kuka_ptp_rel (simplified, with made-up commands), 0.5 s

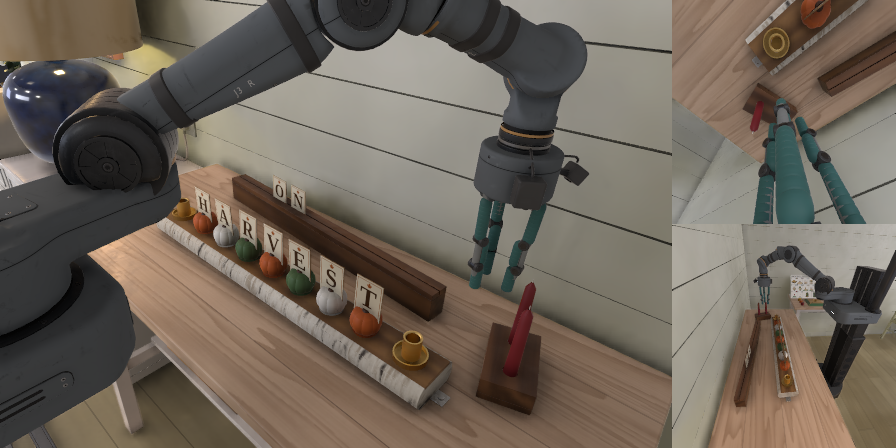R joints -8 46 52 63 -22 78 115, 587 -267 183, -1 0 -100, -10 99 0, 37. Torso joints 838. Base. Camera 22 -456 570, 66 57 -49, 67 -74 3

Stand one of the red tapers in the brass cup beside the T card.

PTP_REL {A1 23.12, A2 -29.69, A3 11.89, A4 -27.96, A5 -7.96, A6 20.54, A7 -15.58}
